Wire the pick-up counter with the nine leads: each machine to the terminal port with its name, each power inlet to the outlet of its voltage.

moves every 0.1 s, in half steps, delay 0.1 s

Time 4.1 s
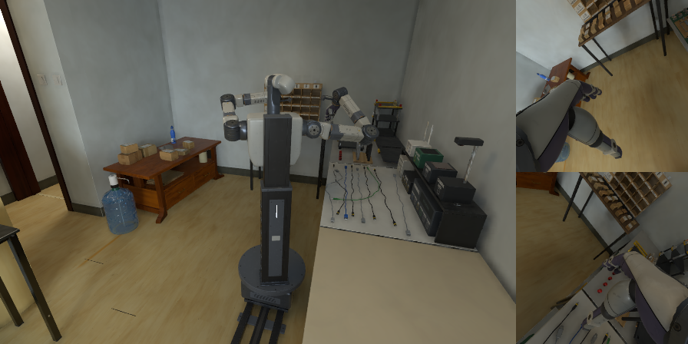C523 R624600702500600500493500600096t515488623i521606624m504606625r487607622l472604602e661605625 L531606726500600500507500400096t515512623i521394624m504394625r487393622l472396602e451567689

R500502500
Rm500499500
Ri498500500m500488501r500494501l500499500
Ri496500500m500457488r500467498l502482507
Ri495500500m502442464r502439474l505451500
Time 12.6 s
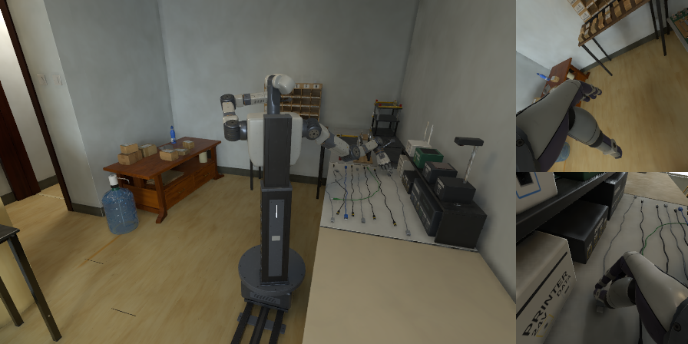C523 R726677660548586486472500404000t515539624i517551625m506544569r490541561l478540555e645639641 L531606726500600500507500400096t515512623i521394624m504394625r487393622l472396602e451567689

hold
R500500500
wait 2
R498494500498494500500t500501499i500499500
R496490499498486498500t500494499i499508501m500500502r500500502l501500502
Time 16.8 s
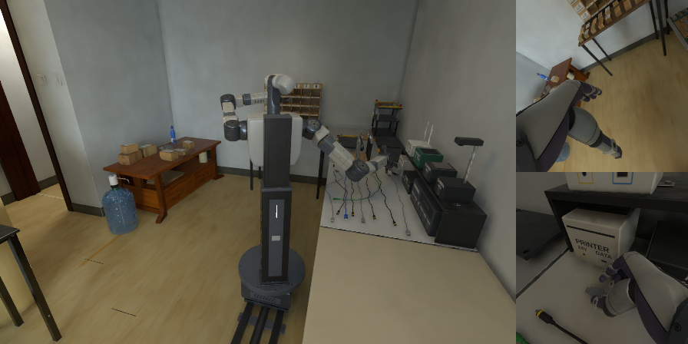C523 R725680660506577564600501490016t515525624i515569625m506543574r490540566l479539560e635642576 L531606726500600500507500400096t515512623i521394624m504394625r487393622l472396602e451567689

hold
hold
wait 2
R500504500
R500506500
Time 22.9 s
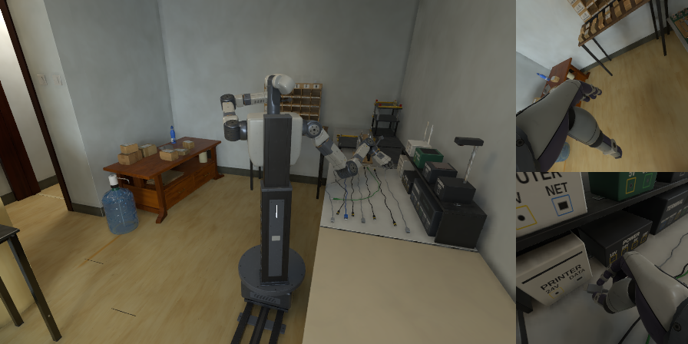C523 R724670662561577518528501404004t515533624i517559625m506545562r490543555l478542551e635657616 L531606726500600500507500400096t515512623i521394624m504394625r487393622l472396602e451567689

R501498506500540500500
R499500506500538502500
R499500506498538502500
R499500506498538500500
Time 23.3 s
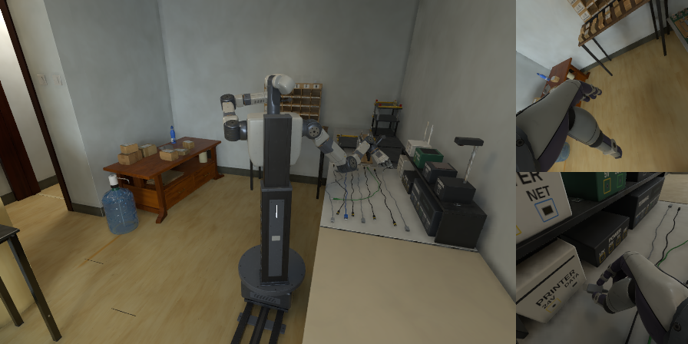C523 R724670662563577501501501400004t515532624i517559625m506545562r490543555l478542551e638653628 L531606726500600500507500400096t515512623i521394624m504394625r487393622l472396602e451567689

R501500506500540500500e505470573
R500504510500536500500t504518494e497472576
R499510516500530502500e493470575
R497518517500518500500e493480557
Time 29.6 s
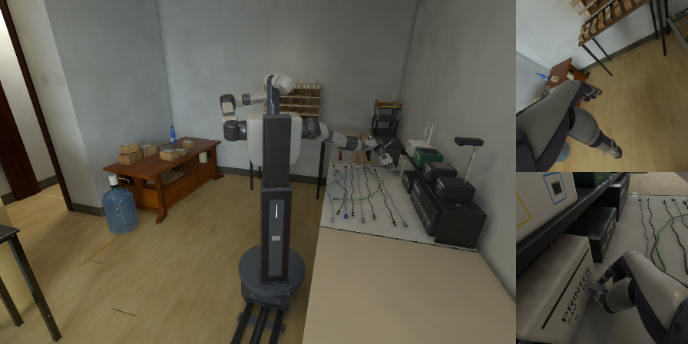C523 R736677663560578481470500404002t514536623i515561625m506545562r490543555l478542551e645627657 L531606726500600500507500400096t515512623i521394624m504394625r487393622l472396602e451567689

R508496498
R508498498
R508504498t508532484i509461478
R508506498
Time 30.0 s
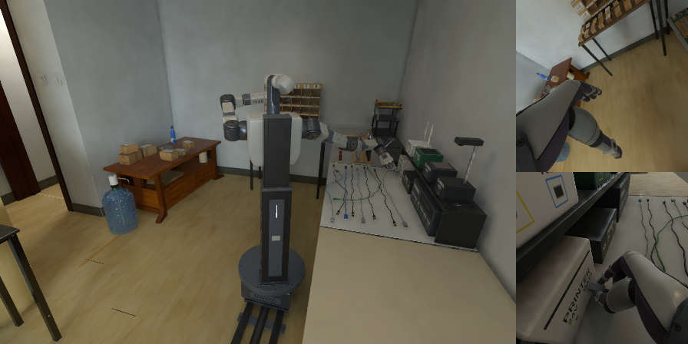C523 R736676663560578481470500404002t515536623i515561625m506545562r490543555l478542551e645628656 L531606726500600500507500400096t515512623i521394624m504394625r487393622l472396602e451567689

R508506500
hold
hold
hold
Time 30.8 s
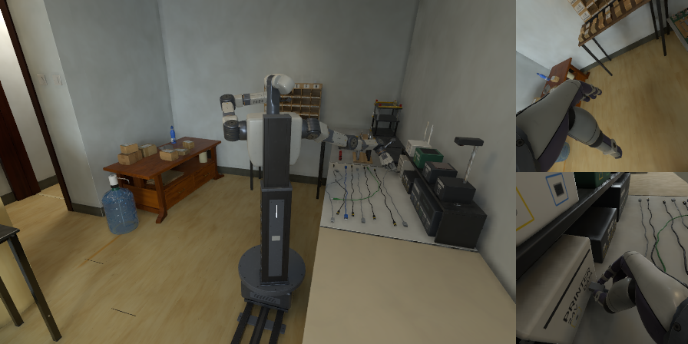C523 R736677663560578481470500404002t515536623i515561625m506545562r490543555l478542551e646625657 L531606726500600500507500400096t515512623i521394624m504394625r487393622l472396602e451567689

R508502498
R502502500
R498502500
R494502501
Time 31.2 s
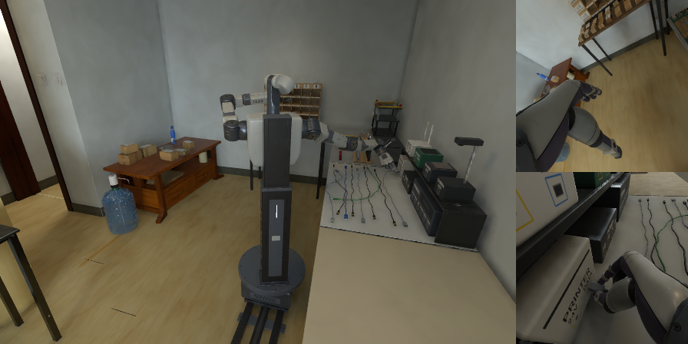C523 R736677663560578481471500404002t516536623i515561625m506545562r490543555l478542551e645628656 L531606726500600500507500400096t515512623i521394624m504394625r487393622l472396602e451567689

hold
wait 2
Rt502518494i504479492
Rt499500500i500499500
Rt500498500i499502500
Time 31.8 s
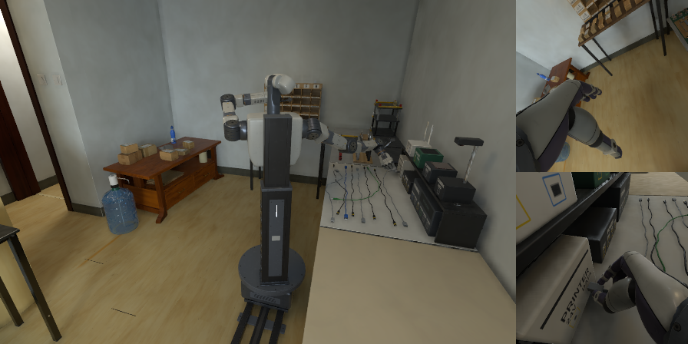C523 R736677663560578482471500404003t517534624i517560626m506545562r490543555l478542551e644631655 L531606726500600500507500400096t515512623i521394624m504394625r487393622l472396602e451567689

Rt500497499i498504499
Rt500493500i499506500m500500502r500499502l500499501
Rt499493501i500507500m500499507r500498506l501498505
Rt499495501i500503500m500499505r500499504l500499503
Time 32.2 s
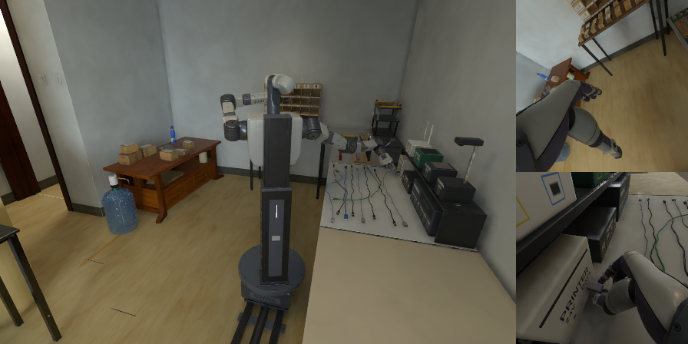C523 R735677663560578482471500404009t517530623i515565625m506545563r490543556l478542551e644631655 L531606726500600500507500400096t515512623i521394624m504394625r487393622l472396602e451567689

Rm500498505r500499506l501498505
Rt499500500m500500505r500499505l500500503
Rm500500505
Rm500501504r500499503l500500502
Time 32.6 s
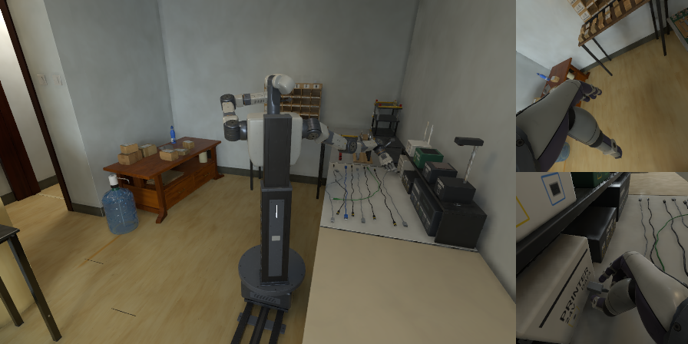C523 R735677663560578482471500404015t516526624i515568625m506543570r490541563l478540557e644631655 L531606726500600500507500400096t515512623i521394624m504394625r487393622l472396602e451567689

hold
R500498500r500500501
R498496500l501500501
R494490501
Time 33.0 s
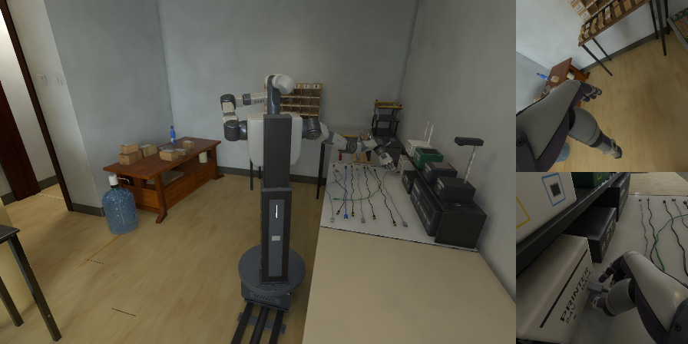C523 R735677663560578482471500404015t515526624i515568625m507543574r490540566l478540559e644631655 L531606726500600500507500400096t515512623i521394624m504394625r487393622l472396602e451567689

R490480502l501499501
R483470506
R473460508
R469462508
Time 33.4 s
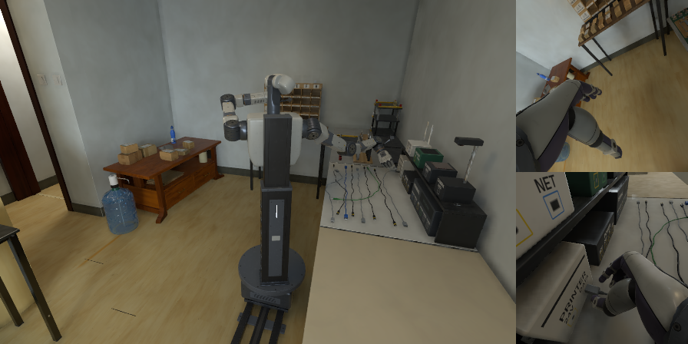C523 R733672664560578482471500404015t515526624i515568625m507543574r490540566l479539560e643635653 L531606726500600500507500400096t515512623i521394624m504394625r487393622l472396602e451567689

R473470508
R483482506
R490492502
R498498500
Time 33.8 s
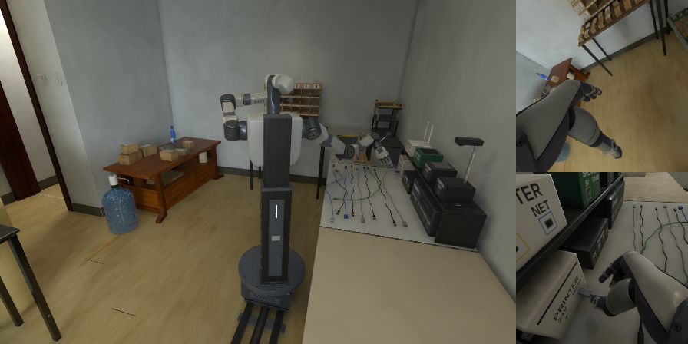C523 R728666666560578482471500404015t515526624i515568625m507543574r490540566l479539560e640640651 L531606726500600500507500400096t515512623i521394624m504394625r487393622l472396602e451567689

hold
hold
hold
R500494500e500494500 L500494500e500494500
R500482500e500482500 L500482500e500482500
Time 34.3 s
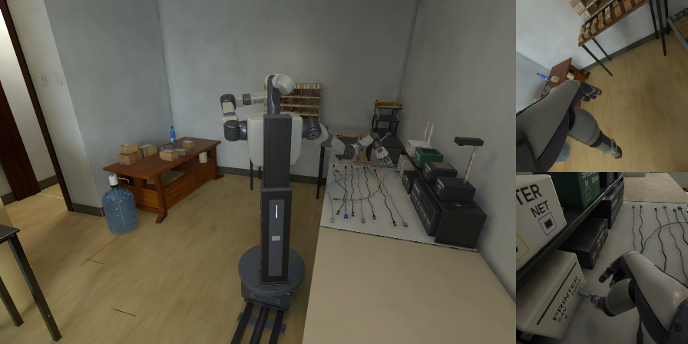C523 R728666666560578482471500404015t515526624i515568625m507543574r490540566l479539560e640640652 L531606726500600500507500400096t515512623i521394624m504394625r487393622l472396602e451567689

R500468500e500468498 L500468500e500468500
R500456500e502458500 L500456500e500458500
R500446498e502454500 L500446500e502452498
R500448500e500454500 L500446500e502452500
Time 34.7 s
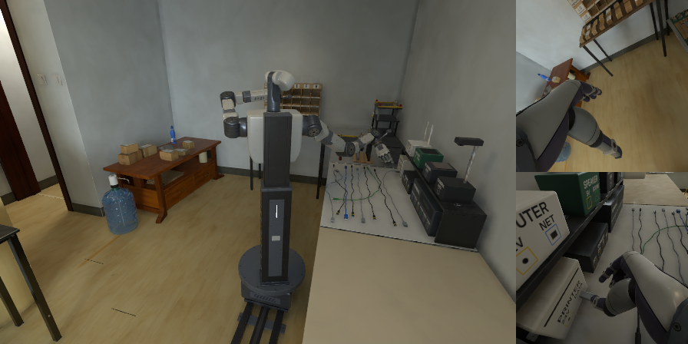C523 R728660666560578482471500404015t515526624i515568625m507543574r490540566l479539560e640634651 L531600726500600500507500400096t515512623i521394624m504394625r487393622l472396602e451562689

R500450500e500454500 L500450500e500452500
R500456500e500456500 L500456500e500456500
R500458500e500458500 L500458500e500458500
R500460500e500458500 L500458500e500458500
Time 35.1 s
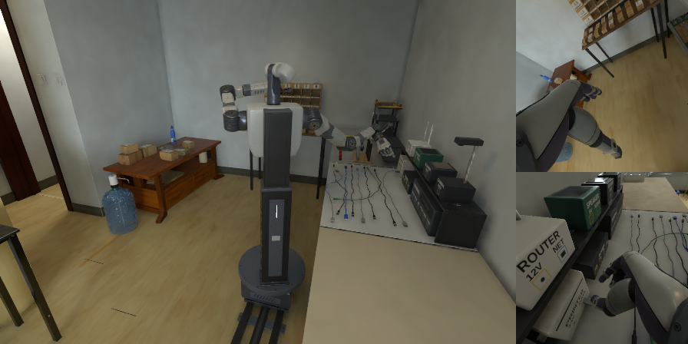C523 R728650666560578482471500404015t515526624i515568625m507543574r490540566l479539560e641625651 L531590726500600500507500400096t515512623i521394624m504394625r487393622l472396602e451552689

R500458500e500458500 L500458500e500456500
R500460500e500458500 L500460500e500458500
R500460500e500458500 L500462500e500460500
R500458500e500458500 L500458500e500458500
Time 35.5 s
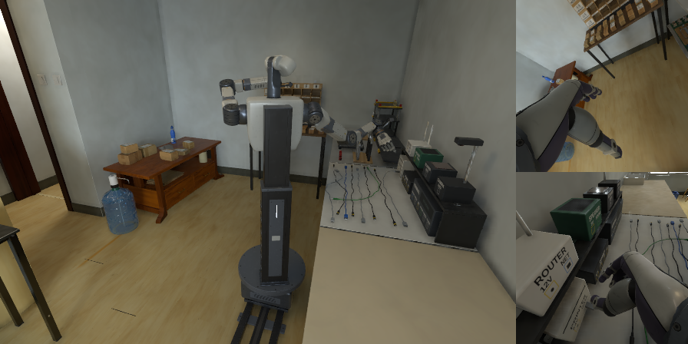C523 R728641666560578482471500404015t515526624i515568625m507543574r490540566l479539560e641616651 L531581726500600500507500400096t515512623i521394624m504394625r487393622l472396602e451543689

R500458500e500458500 L500458500e500458500
R500460500e500458500 L500458500e500458500
R500460500e500458500 L500460500e500460500
R500464500e498460500 L500464500e500462500
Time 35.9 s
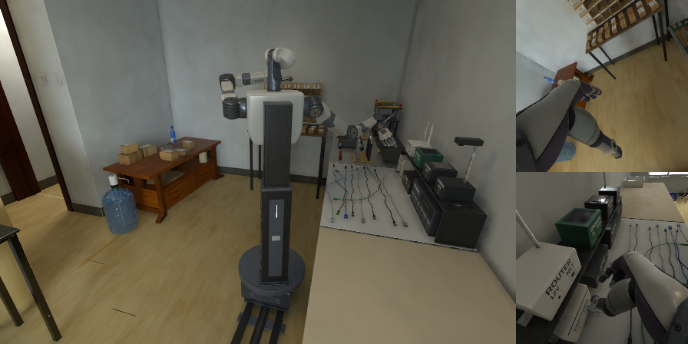C523 R728633666560578482471500404015t515526624i515568625m507543574r490540566l479539560e641608651 L531573726500600500507500400096t515512623i521394624m504394625r487393622l472396602e451534689

R500470500e498462500 L500472500e498464502
R500484500e498476500 L500484500e498478502
Re500490498
hold
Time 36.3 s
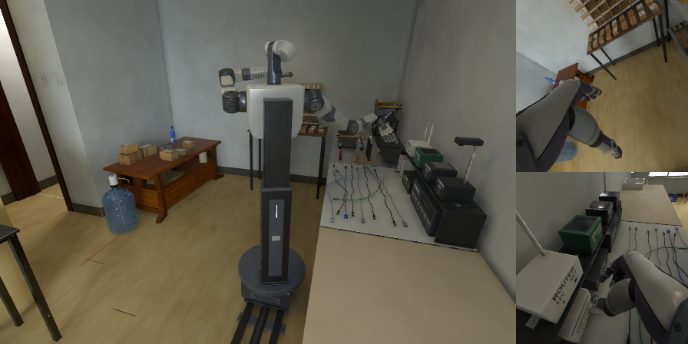C523 R728627666560578482471500404015t515526624i515568625m507543574r490540566l479539560e640600652 L531567726500600500507500400096t515512623i521394624m504394625r487393622l472396602e451528689

hold
hold
hold
hold
Rt499495501i499506501
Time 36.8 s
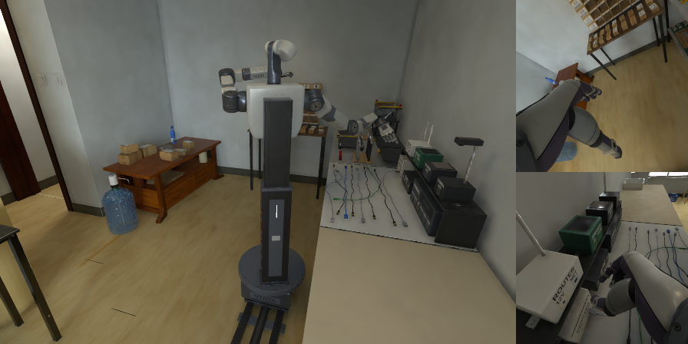C523 R728627666560578482471500404015t515526624i515568625m507543574r490540566l479539560e640600651 L531567726500600500507500400096t515512623i521394624m504394625r487393622l472396602e451528689

Rt499483502i499519502
Rt500471501i500530500
Rt501469498i501529497
Rt501478496i501518496
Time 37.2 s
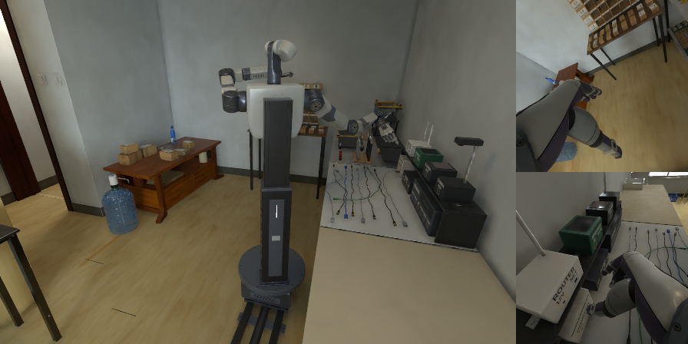C523 R728627666560578482471500404049t515504626i514593627m507544574r490540566l479539560e640600651 L531567726500600500507500400096t515512623i521394624m504394625r487393622l472396602e451528689

Rt500489497
hold
Ri500501500
hold
hold
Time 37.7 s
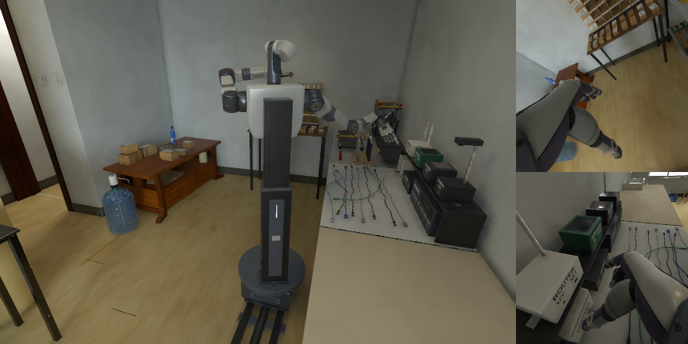C523 R728627666560578482471500404072t515488623i515606623m507544574r490540566l479539560e640600651 L531567726500600500507500400096t515512623i521394624m504394625r487393622l472396602e451528689

R496508503500492502500t500514502i500485502
R491516504500484502500t500517500i500487502
R485528507501476504500t500515498i500486498
R483534508501468504500t500510492i500489489
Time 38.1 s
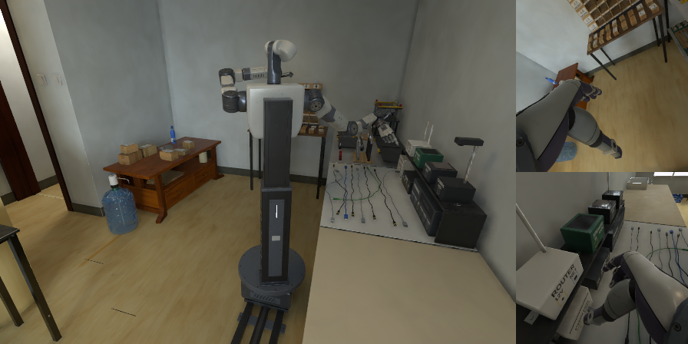C523 R727628666561578485476500403054t515499625i515594626m507544574r490540566l479539560e639603650 L531567726500600500507500400096t515512623i521394624m504394625r487393622l472396602e451528689

R481540508501464504500t501511485i501487483
R479540508501462504500t501509486i501490486
R480540510501462504500t501511490i501491493
R480542510499462504500t501511496i501490498
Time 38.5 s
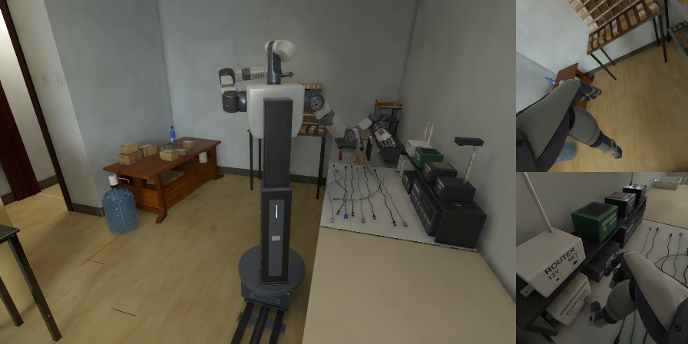C523 R723637669560580502503500400030t516515609i516577609m507544574r490540566l479539560e632616639 L531567726500600500507500400096t515512623i521394624m504394625r487393622l472396602e451528689

R482542510499462504500t501510498i501494499
R482540510499462504500t501508499i501495499
R482540510499462504500t499499499
R482540510499462504500t500502498i501492497m500500498r500500498l500501498
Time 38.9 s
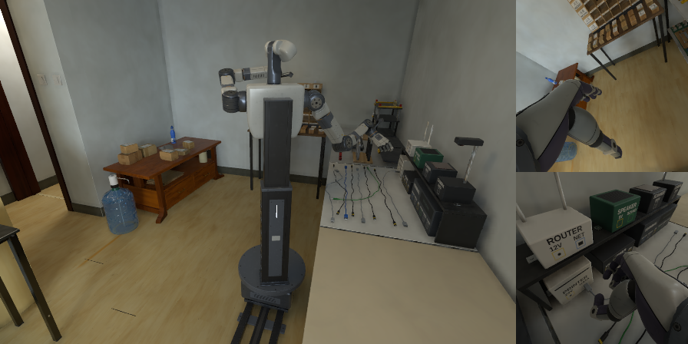C523 R719644671555582515527500404015t517526606i517569607m507544574r490540566l479539560e628622631 L531567726500600500507500400096t515512623i521394624m504394625r487393622l472396602e451528689

R482542510499462504500t500500501i500498500m500500501r500500501l500501500
R482540512499462504500t501502501r500500501e485512448
R482540512499462504500t500503500i500497500m500500501r500500501
R482540512497462505500t501511495i502488495m500500497r500500497l500500498
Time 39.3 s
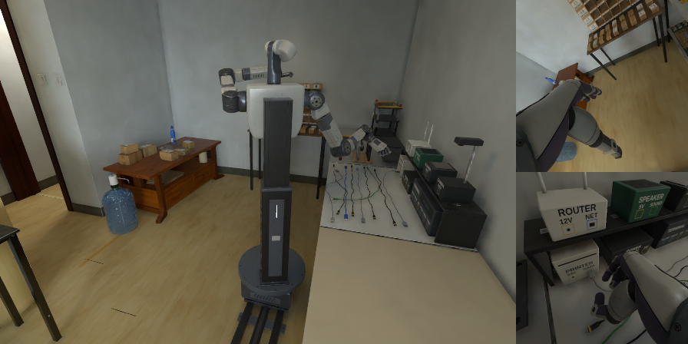C523 R714654675546584530555500416012t517527607i518565607m507543574r490540566l479540559e623626619 L531567726500600500507500400096t515512623i521394624m504394625r487393622l472396602e451528689

R482542512496462503500t500503499i500497500m499500500r500500499l500499500
R482540512498460502500t500498501i499505502m500500501
R482540512498462502500m500500502r500500501
R484540509496462503500r500500501
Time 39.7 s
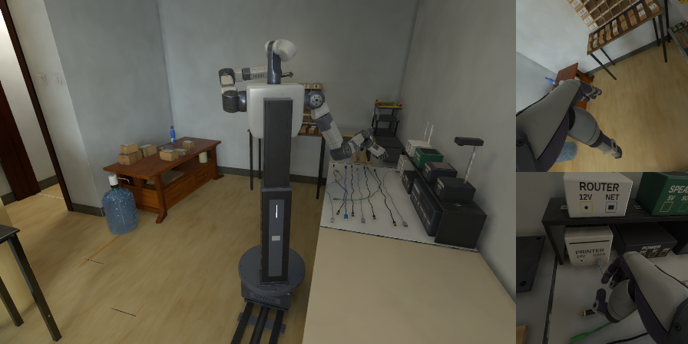C523 R711661677535585538573500432005t517532605i518561606m506543574r490540565l478539559e621627612 L531567726500600500507500400096t515512623i521394624m504394625r487393622l472396602e451528689

R484540511496462503500e506492460
R484540511496462503500
R484540513496462503500
R482540514496462503500
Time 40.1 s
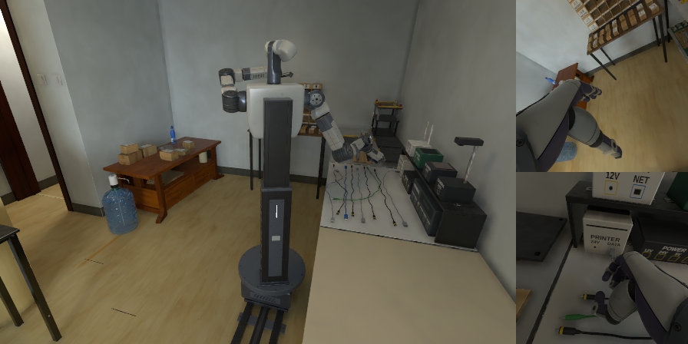C523 R706671680521587544590500457010t517529606i517565607m506543574r490540566l478539560e622625603 L531567726500600500507500400096t515512623i521394624m504394625r487393622l472396602e451528689

R486530509498470500500
R491520506498480500500
R496510503
R498504502500496500500
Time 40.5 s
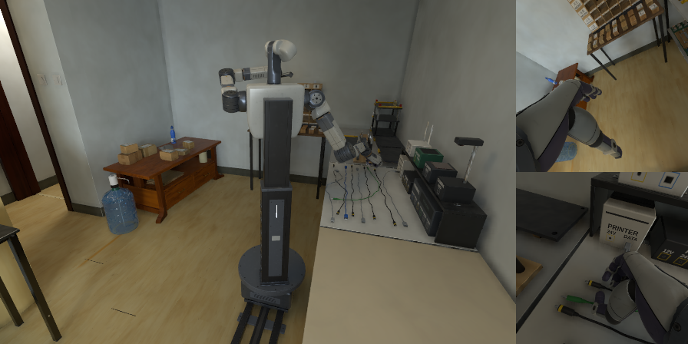C523 R703676682512588545596500473010t517529606i517565607m506543574r490540566l478539560e623624600 L531567726500600500507500400096t515512623i521394624m504394625r487393622l472396602e451528689

hold
R500500500
hold
R504504501
R511512504
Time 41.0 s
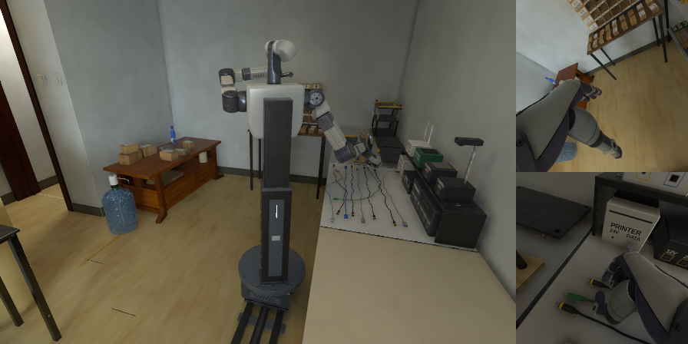C523 R703677682512588546597500475010t517529606i517565607m506543574r490540566l478539560e623624600 L531567726500600500507500400096t515512623i521394624m504394625r487393622l472396602e451528689

R522522506
R530532508500502500500
R528534508
R518530507
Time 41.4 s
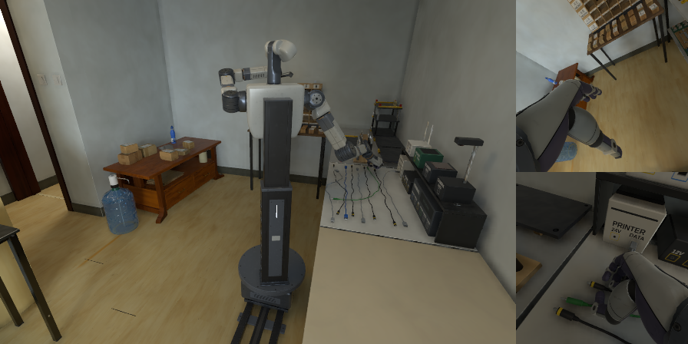C523 R707681683512588546597500475010t517529606i517565607m506543574r490540566l478539560e625624604 L531567726500600500507500400096t515512623i521394624m504394625r487393622l472396602e451528689

R509522502
R502520500
R500516500e503498505
R500512500
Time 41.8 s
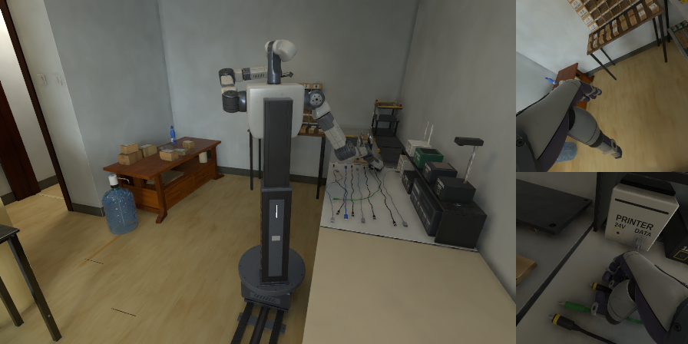C523 R710686684512588545597500474010t517529606i517565607m506543574r490540566l478539560e625624608 L531567726500600500507500400096t515512623i521394624m504394625r487393622l472396602e451528689

R502506500
R500504500
hold
Rt500499500
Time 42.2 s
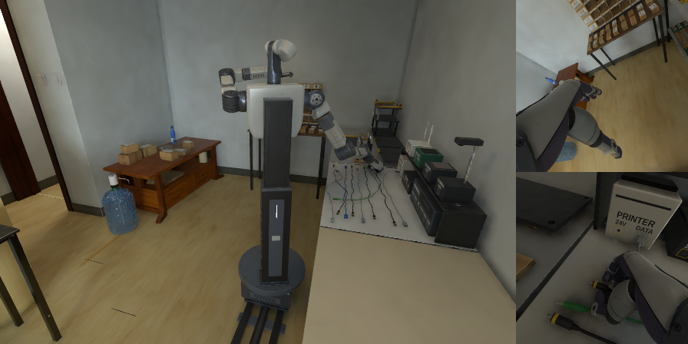C523 R710688684512588546597500474010t518529606i517565607m506543574r490540566l478539560e626624609 L531567726500600500507500400096t515512623i521394624m504394625r487393622l472396602e451528689

Rt500499501
hold
Rt500504501i501496501
Rt500505500
